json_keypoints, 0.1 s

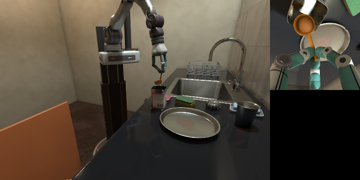R 462 154 208, 20 8 -98, 69 70 20, 1, tips 0 -8 122, 6 4 123, -7 4 122. Camera 1025 -186 328, -89 31 -32, 34 94 -3
{"arm": {"points": [437.2, 145.1, 324.7, 454.2, 146.7, 205.5, 469.0, 161.7, 209.7], "thumb": [0.0, -7.6, 122.1], "index": [6.1, 3.5, 122.9], "middle": [-6.6, 3.8, 121.6]}}

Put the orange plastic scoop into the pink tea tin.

{"arm": {"points": [430.1, 148.5, 319.7, 449.4, 151.9, 200.8, 463.1, 165.8, 205.2], "thumb": [0.0, 0.8, 117.7], "index": [-8.7, -6.4, 112.1], "middle": [4.4, -1.2, 115.6]}}
